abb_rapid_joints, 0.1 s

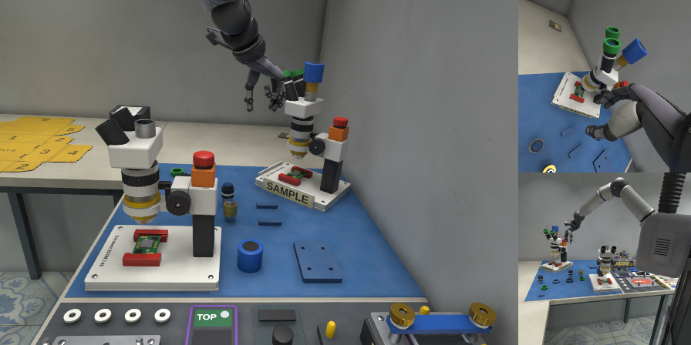R joints 136 4 -6 84 -26 -20 44, 624 -240 240, 1 7 -100, 88 -47 -3, 44, tips 13 11 105, 20 67 105, 5 67 105, -8 34 55. Torso joints 821. Base. Camera -2 -611 413, 79 46 -42, 53 -85 7
MoveAbsJ [136.2,4.4,-5.8,83.5,-25.6,-19.7,43.8], vmax, fine, tool0;
g_MoveTo 43.7;
Set_thumb [12.6,10.9,104.6];
Set_index [19.7,67.2,105.0];
Set_middle [5.4,67.3,105.3];
Set_ring [-8.2,33.8,55.5];
Set_torso [821.4];
Set_base [0.0,0.0,0.0];

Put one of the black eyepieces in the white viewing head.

MoveAbsJ [125.1,5.8,3.8,74.2,-27.4,-15.9,36.5], vmax, fine, tool0;
g_MoveTo 44.0;
Set_thumb [12.8,11.0,104.4];
Set_index [19.7,67.0,105.1];
Set_middle [5.4,67.0,105.0];
Set_ring [-8.2,33.8,55.6];
Set_base [-0.1,0.1,0.0];
